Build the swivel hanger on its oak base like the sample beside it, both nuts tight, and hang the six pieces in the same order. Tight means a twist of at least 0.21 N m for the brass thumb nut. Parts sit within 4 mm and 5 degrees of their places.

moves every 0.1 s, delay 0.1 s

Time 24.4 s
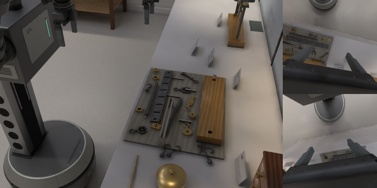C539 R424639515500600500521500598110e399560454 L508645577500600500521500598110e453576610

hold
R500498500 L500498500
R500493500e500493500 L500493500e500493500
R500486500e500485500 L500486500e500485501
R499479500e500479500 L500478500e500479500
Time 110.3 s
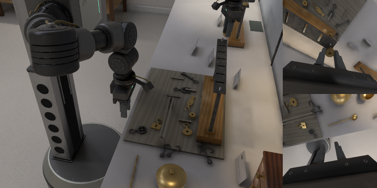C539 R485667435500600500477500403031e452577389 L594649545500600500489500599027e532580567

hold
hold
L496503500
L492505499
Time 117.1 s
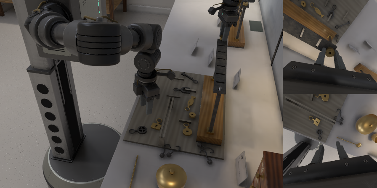C539 R506675450499600500549500413040e477580403 L591654545500600500489500599027e534580572

R548520535500450499500
R549520536500449500500
R549520536501449500500
R549519535501449499500
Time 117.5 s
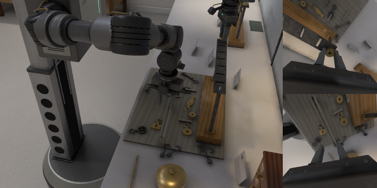C539 R525683464499600500594501465040e494584421 L591654545500600500488500599027e534580572

R548520535501449499500e528509554
R548520535500450499500
R545520533500453499500
R540522529500459499500
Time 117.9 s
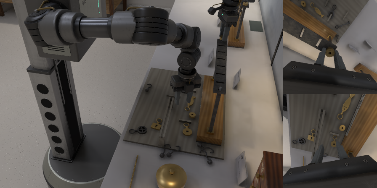C539 R544692478499600500594501535040e506589443 L591654545500600500489500599027e534580572

R529531520500470499500
R518538511500482499500
R508536504500492499500
R503527500
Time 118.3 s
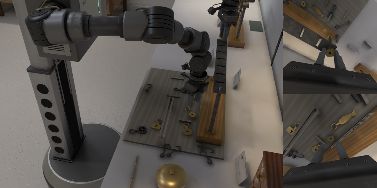C539 R556703487499600500570501572040e512598460 L591654545500600500489500599027e534580572

R501515499
R500506499
hold
hold
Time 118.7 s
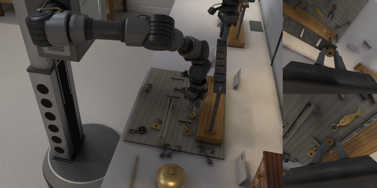C539 R557711487500600500568500573040e512604462 L591654545500600500489500599027e534580572

hold
R501500500
hold
R500505500
R500512499
R500518499
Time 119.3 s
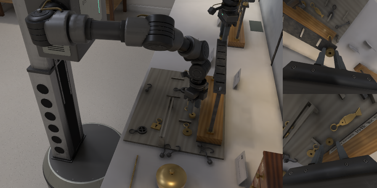C539 R556711487500600500568500573040e512605462 L591654545500600500488500599027e534580572

R500520499
R500518500
R500514500
R500508500
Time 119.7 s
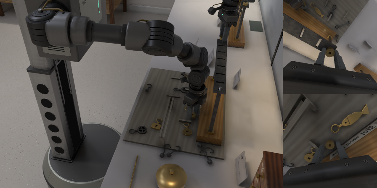C539 R556718487500600500568500573040e512610463 L591654545500600500488500599027e534580572

hold
hold
R501500500500500500460
hold
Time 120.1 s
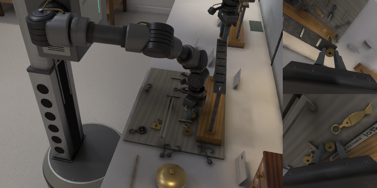C539 R556720487500600500568500573040e512612463 L591654545500600500488500599027e534580572

hold
hold
hold
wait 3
R494486502
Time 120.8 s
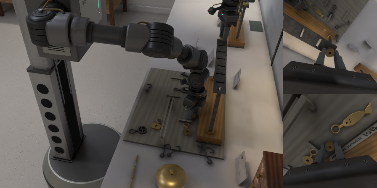C539 R556720487500600500568500573028e512612463 L591654545500600500488500599027e534580572

R486470502500501500500
R475454502500505500500
R468447498500509501500
R475441490501512501500
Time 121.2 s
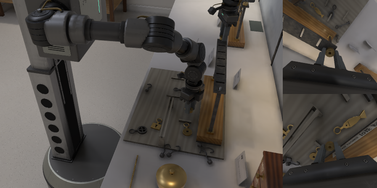C539 R551710488501600500570500571028e512602458 L591654545500600500489500599027e534580572

R488437480501514501500
R503438472500515501500
R512440467500516501500
R516441466500516501500
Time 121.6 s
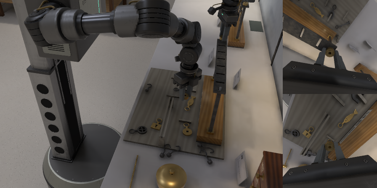C539 R545686481501600500582499557028e506583445 L591654545500600500488500599027e534580572

R517441466500515501500
R517440466499515500500
R518441465499515500500
R521447466500515500500
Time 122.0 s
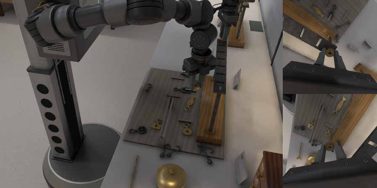C539 R551662467500600500592500539028e499570440 L591654545500600500488500599027e534580572

R527456468500515500500
R536477471499514501500
R542497477499512501500
R533510487499508500500
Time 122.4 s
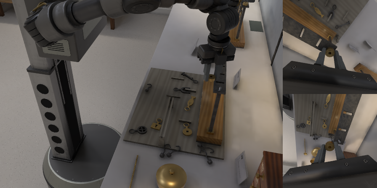C539 R561644454500600501598500519028e499565446 L591654545500600500488500599027e534580572

R518514494
R505512497
hold
hold
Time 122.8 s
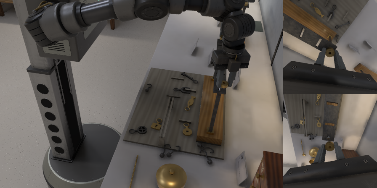C539 R570649450499600500599501512028e505574455 L591654545500600500489500599027e534580572

hold
hold
hold
hold
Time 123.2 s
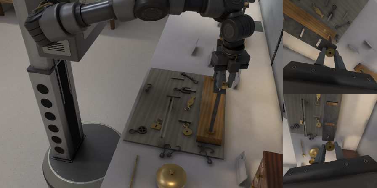C539 R570649450500600500599500512028e505574455 L591654545500600500489500599027e534580572

hold
hold
R499502506
R498504510
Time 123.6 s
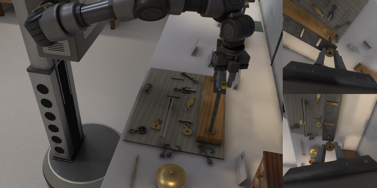C539 R570649450500600500599500512028e505574455 L591654545500600500489500599027e534580572

R498506511
R499506509
R499507506
R500507502
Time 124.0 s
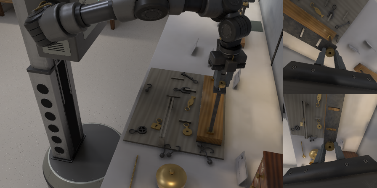C539 R569651454500600500599500512028e505574454 L591654545500600500488500599027e534580572

R500508500
R500507500
R501504500
hold
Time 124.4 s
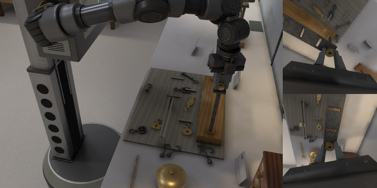C539 R569654455500600500599500512027e505575453 L591654545500600500488500599027e534580572

hold
R500502500500499500504 L501503500500500500504
hold
hold
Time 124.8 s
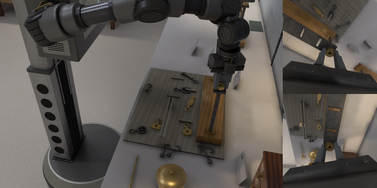C539 R569654455500600500599500513027e505575453 L591654545500600500489500599027e534580572

R501502500500504500500 L501503500500504500500
R501502500500524500500 L501503500500523500500
R501502500500545500500 L501503500500545501500
R501502500500557500500 L501503500500557501500
